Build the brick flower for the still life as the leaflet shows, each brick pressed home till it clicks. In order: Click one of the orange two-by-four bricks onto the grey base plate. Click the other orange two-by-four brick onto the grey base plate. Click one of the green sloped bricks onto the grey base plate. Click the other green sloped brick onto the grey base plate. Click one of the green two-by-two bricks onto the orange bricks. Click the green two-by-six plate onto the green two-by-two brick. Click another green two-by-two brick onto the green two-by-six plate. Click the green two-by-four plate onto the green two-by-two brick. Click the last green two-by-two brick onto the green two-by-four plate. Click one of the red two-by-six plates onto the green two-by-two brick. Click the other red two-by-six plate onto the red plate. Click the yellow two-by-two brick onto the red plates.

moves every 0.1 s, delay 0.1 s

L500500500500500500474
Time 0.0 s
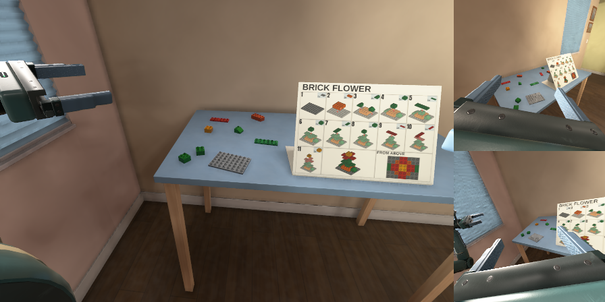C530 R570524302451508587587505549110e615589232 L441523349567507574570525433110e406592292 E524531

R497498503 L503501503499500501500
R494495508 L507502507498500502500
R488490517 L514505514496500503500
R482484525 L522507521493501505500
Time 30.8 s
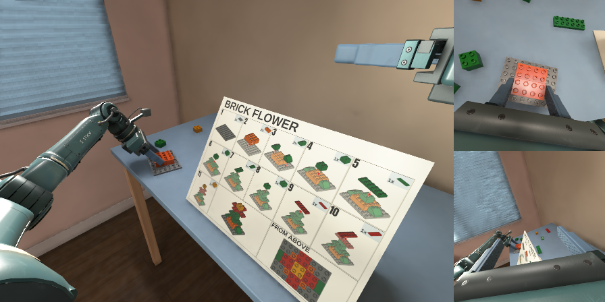C530 R551508328451507587587506549110e606570262 L443601402548583526547500412062e410567314 E524531

L499522499498500502500
L499525498
L499526498498500503500
hold
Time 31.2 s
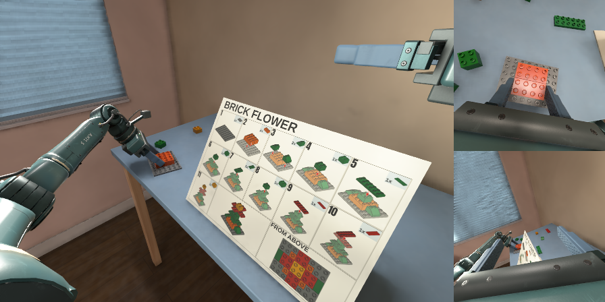C530 R551508328451507587587506549110e606571262 L443602403549583526548500412062e410567315 E524531

hold
L500514499499500502500
L500504500499500501500
L500501500
L500501500500500501516
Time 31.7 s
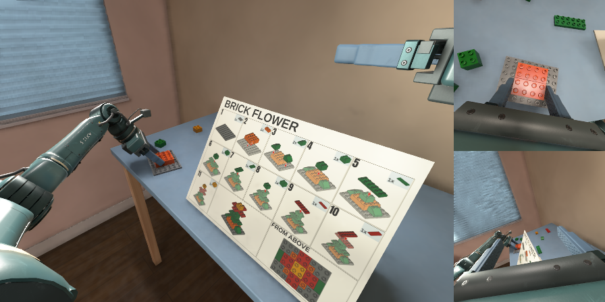C530 R551508328451507587587506549110e607570261 L443601402549583526548500412062e410567314 E524531

hold
hold
hold
hold
hold
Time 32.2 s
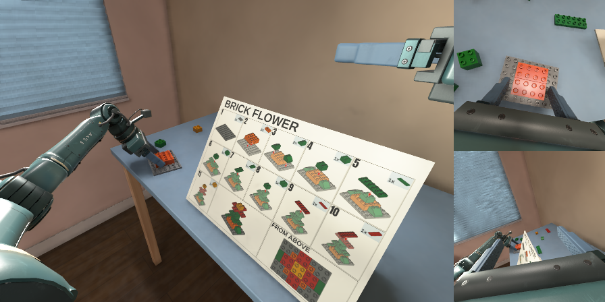C530 R551508328451507587587506549110e607570262 L443602402548584526548500412078e410567314 E524531

R505503504499498498460 L500491500
R510506509498495495460 L498481499
R517511515497491492460 L490472495
R522515520496489489460 L480469490
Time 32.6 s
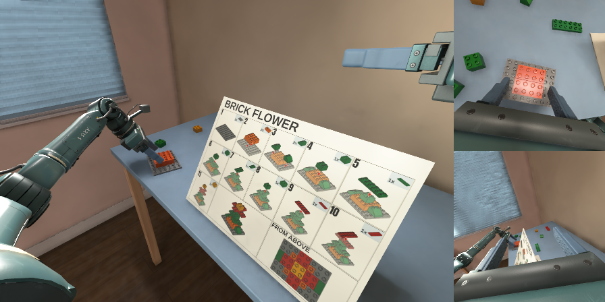C530 R554509331446512584584502554090e608570261 L442596402548584526548500412078e409566314 E524531

R525517521495488488466 L468476484
R524519519495487487500 L458487479
R522523515495486487500 L454493477
R520525512495487487500 L457494478
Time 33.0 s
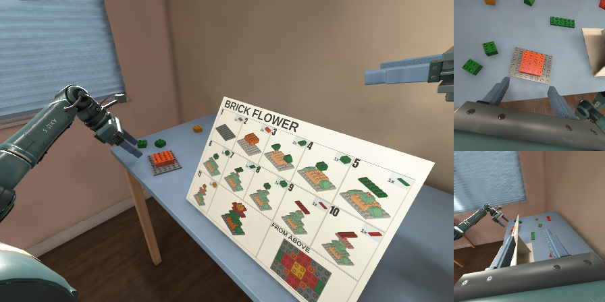C530 R564517339435528570572492569054e611565260 L427587394548584526548500412078e400561308 E524531

R519527510495487487500 L467495483e483493482
R518529507495487487500 L478498489
R517532505495487487500 L489500495499500500500
R515533502496487487500
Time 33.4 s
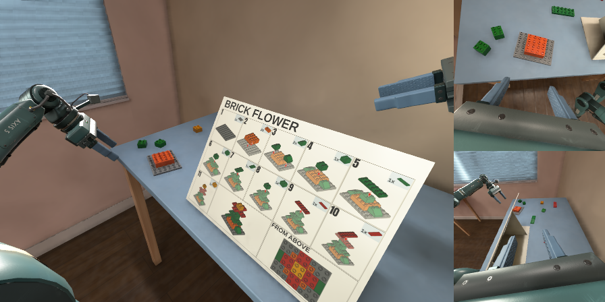C530 R572529343429546553553486583052e611559262 L414585388548584526548500412078e392557301 E524531

R513535500495487486500e495493507 L500500500
R513536498495487486500
R512538496495486487500
R512539494495487487500
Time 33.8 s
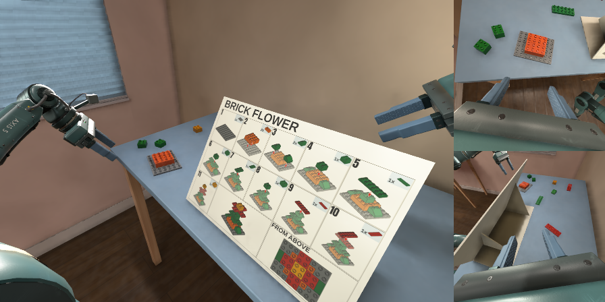C530 R578545343431563535532483593052e610556264 L414585388548584526548500412078e392557300 E524531

R510540492495487487500
R510540491495487487500e503496498
R511541491495487487500e506493496
R511540491495487487500e504493498
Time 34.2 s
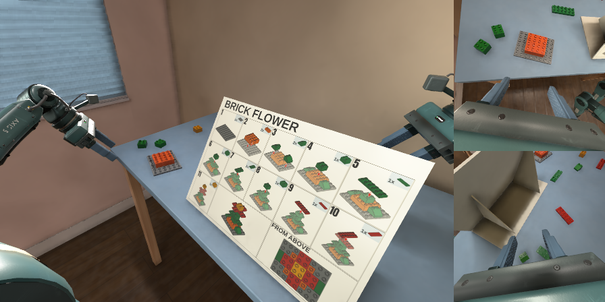C530 R582563339439578516509486599052e610555264 L414585388548584526548500412078e392557301 E524531

R510540491495487487500e502495499
R511540491495487487500e499498502
R511542491495487488500
R510542492495487488500
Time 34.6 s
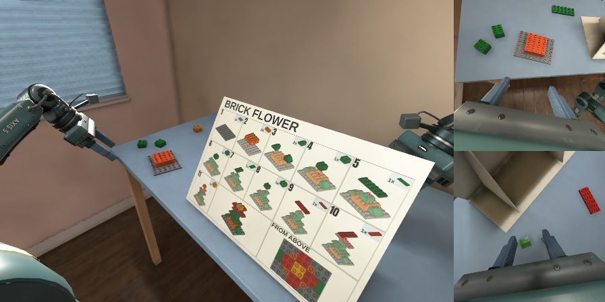C530 R587580335453589499487494599052e611553264 L414585388548584526548500412078e392557301 E524531

R507535494497491491500
R504525497499495496500
R502515499
R500508500500500499500
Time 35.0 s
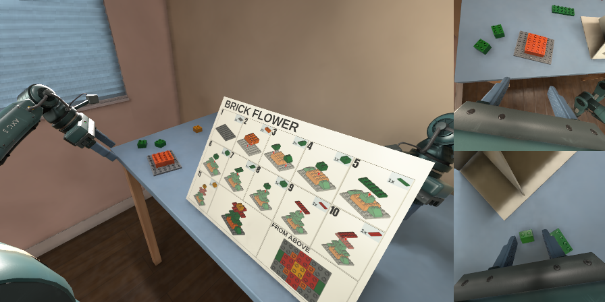C530 R590594333463593491475500597052e609556264 L414585388548584526548500412078e392557301 E524531

R499503500
R500501500
hold
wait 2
R500505496
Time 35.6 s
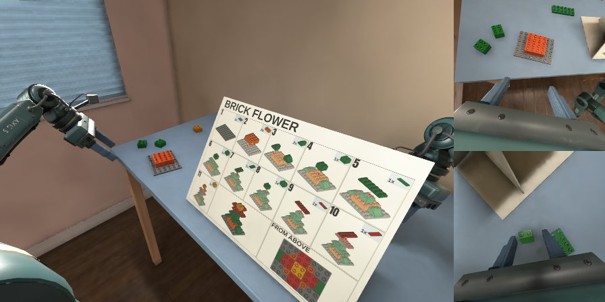C530 R590595333464593491475500597052e609557264 L414585388548584526548500412078e392557301 E524531

R501511492500499500493
R501516493
R500516497
R500510499
